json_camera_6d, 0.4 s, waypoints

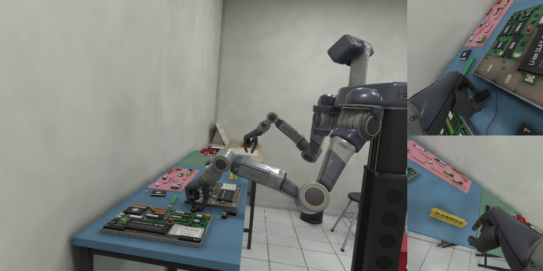R 270 90 1627, -6 99 11, -93 -10 36, 6, tips 15 32 124, 15 61 126, 6 44 74, -10 40 66, -22 39 60. L -22 272 1051, -7 99 13, 76 14 -64, 13, tips 15 -28 125, 15 -66 126, 7 -45 65, -10 -42 57, -22 -41 52. Base. Camera 404, 7 -99 -11
{"right": {"position": [0.270, 0.090, 1.627], "rotation": [-0.369, 0.080, -0.926, -0.927, -0.100, 0.361], "gripper": 0.006, "thumb": [0.015, 0.032, 0.124], "index": [0.015, 0.061, 0.126], "middle": [0.006, 0.044, 0.074], "ring": [-0.010, 0.040, 0.066], "little": [-0.022, 0.039, 0.060]}, "left": {"position": [-0.022, 0.272, 1.051], "rotation": [0.649, -0.052, 0.759, 0.757, 0.140, -0.638], "gripper": 0.013, "thumb": [0.015, -0.028, 0.125], "index": [0.015, -0.066, 0.126], "middle": [0.007, -0.045, 0.065], "ring": [-0.010, -0.042, 0.057], "little": [-0.022, -0.041, 0.052]}, "base": [0.000, 0.000, 0.000]}

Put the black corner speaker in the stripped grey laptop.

{"right": {"position": [0.270, 0.090, 1.627], "rotation": [-0.371, 0.081, -0.925, -0.926, -0.100, 0.363], "gripper": 0.006, "thumb": [0.015, 0.031, 0.125], "index": [0.015, 0.061, 0.126], "middle": [0.006, 0.044, 0.074], "ring": [-0.010, 0.040, 0.065], "little": [-0.021, 0.039, 0.060]}, "left": {"position": [-0.022, 0.261, 1.051], "rotation": [0.649, -0.052, 0.759, 0.757, 0.140, -0.638], "gripper": 0.011, "thumb": [0.015, -0.028, 0.125], "index": [0.015, -0.065, 0.126], "middle": [0.007, -0.044, 0.071], "ring": [-0.010, -0.039, 0.065], "little": [-0.021, -0.039, 0.059]}, "base": [0.000, 0.000, 0.000]}
